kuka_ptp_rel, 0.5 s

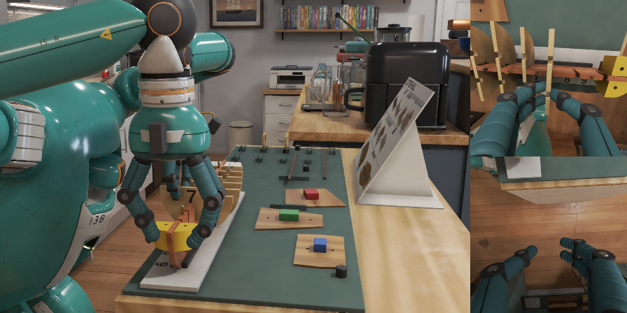R joints 114 108 -69 98 108 -103 20, 435 -466 166, 2 1 -100, 100 0 2, 34, tips 0 -26 145, 12 25 146, -12 25 147. L joints 140 14 -76 81 -69 94 8, 353 -165 121, 0 8 -100, 1 -100 -8, 1, tips 0 9 145, 12 -9 146, -12 -9 146. Torso joints 382. Base. Camera 596 -1004 384, -16 96 -23, 99 16 0

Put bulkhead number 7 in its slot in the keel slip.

R: GRIP(34.2)
L: PTP_REL {A1 -1.94, A2 -0.44, A3 -1.46, A4 1.53, A5 -1.74, A6 -2.03, A7 0.85}
L: GRIP(0.3)
